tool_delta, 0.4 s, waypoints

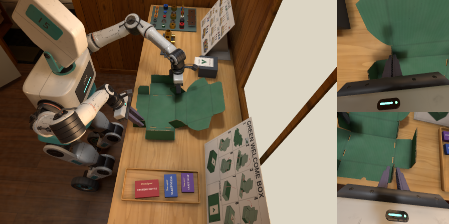R -115 973 634, 53 85 -2, -3 0 -100, 22. L 81 978 852, 8 100 6, 1 6 -100, 2. Base. Camera 1029, 2 81 58, 100 -2 0

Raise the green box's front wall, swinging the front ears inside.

R488499517500501500500 L500500503500501500498
